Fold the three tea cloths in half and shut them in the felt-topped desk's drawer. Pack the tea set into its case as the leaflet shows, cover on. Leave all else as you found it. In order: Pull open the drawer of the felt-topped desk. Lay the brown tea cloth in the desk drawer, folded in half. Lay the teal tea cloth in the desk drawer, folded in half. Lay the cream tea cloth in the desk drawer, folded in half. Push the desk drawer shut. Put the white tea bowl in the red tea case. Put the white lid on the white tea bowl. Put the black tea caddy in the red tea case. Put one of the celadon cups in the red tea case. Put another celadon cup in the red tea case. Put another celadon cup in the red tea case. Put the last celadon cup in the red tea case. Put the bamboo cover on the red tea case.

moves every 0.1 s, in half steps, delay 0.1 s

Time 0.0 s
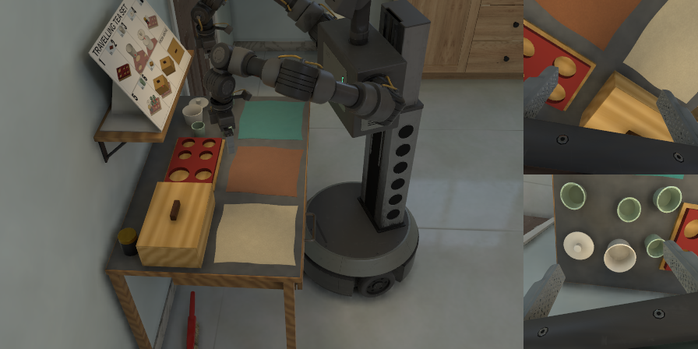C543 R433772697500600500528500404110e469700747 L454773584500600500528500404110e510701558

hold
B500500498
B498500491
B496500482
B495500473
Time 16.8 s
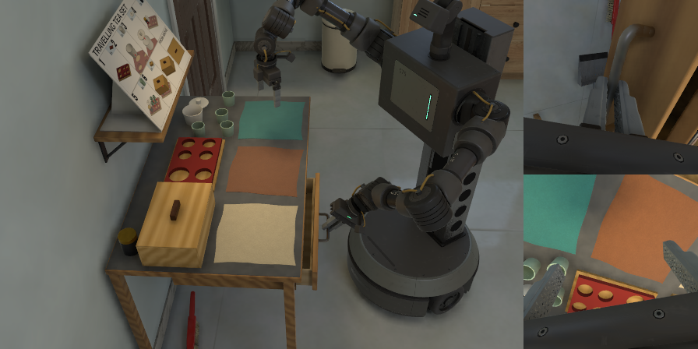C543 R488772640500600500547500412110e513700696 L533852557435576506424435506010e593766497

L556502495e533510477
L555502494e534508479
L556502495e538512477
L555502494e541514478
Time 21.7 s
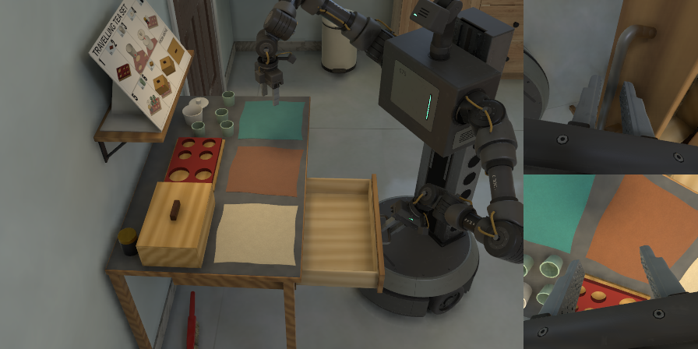C543 R489773638500600500553500415055e515698695 L582853552440580507420440507023e646785481

R511510481500480500500e508488485 L506502495499500479500e313364521
R512512479500478500500e505492482 L506500490495500476500e315362545
R513514476500474500500 L506498486494500474500e343382560
R516516473500470500500 L507498488495500471500e364400568
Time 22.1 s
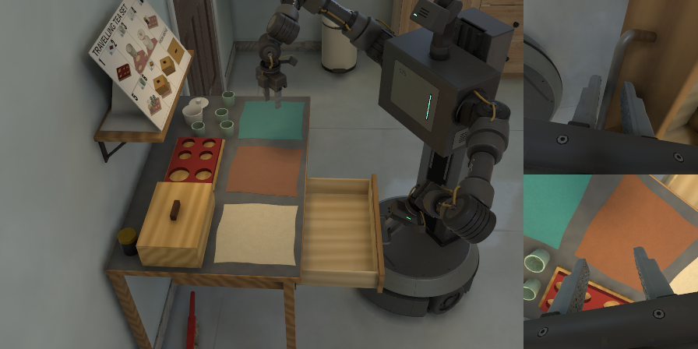C543 R491775633500600500566500425050e516696690 L583853551452588505413452508023e609758486

R517516467500468500500 L505494487495500467500e388406572
R517516467500468500500 L505490487496498464500e419418561
R517516467499466498500 L505482487496498464500e449424547
R517518467499466498500 L506476486496500464500e472434534
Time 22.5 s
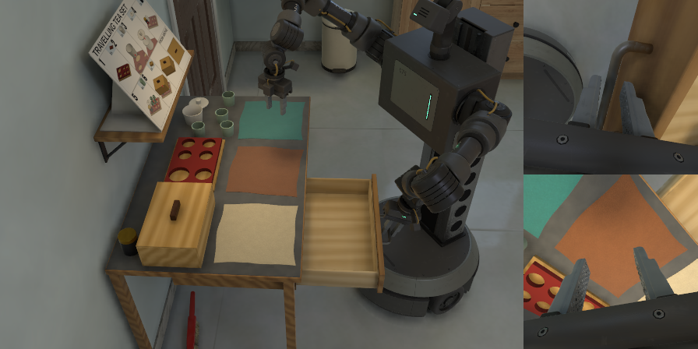C543 R494778628500600500580500439050e515696686 L584851548470595503405470509023e596745495

R517518467498466501500 L504466485497498466500e489438523
R518518464498466501500 L501456484497496466500e504444509
R517516467500466500500e495510471 L498446483499494470500e518454500
R517516467500466500500e494512469 L493438481498492472500e527462491
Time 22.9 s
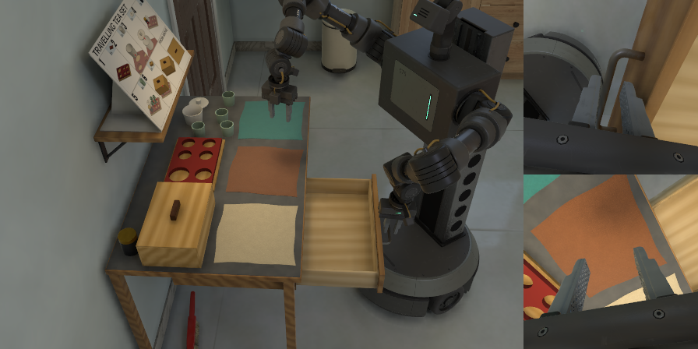C543 R498782620500600500593500463050e515697679 L584842544494600501400494507023e594730499

R517518467500466500500 L485436483499490479500e529472486
R517516467500468500500 L474434488498488483500e520468495
R517516470500470500500 L456432497499486489500
R514516473500472500500 L440432504500486496500
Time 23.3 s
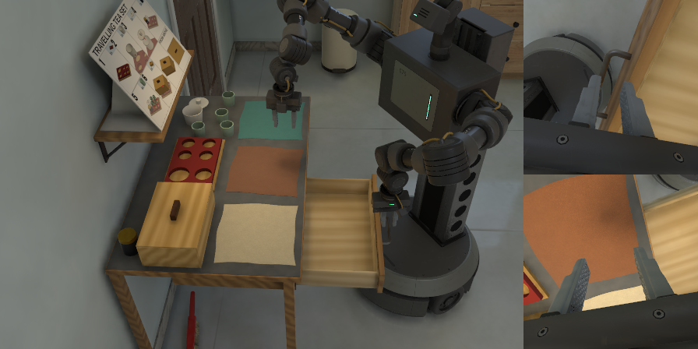C543 R502786614500600500599500484050e514699673 L579829542506600500400506498023e598723498

R514514473500472500500 L427432511501486502500
R514514473500472500500 L422434513500486504500
R516514473500472500500 L418434515498486505500
R514514473500474500500 L418436515498486505500
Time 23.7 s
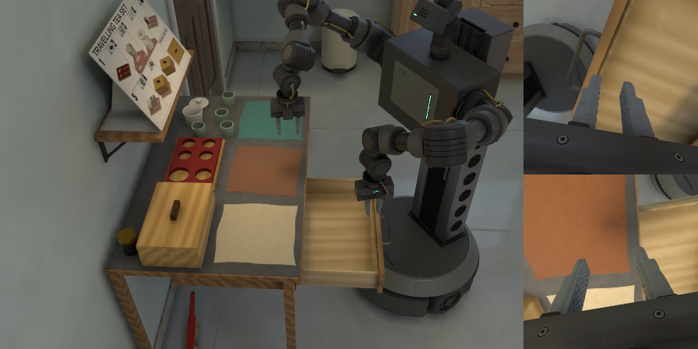C543 R504788609500600501600500501050e515700669 L566817544505600501401505490023e598716502

R511512477498476501500 L425440514499488507500
R511510481498480501500 L435450512501488506500e488468535
R508508485500484500500 L452462507500492504500e491474527
R506504490500490500500 L469474506499494503500
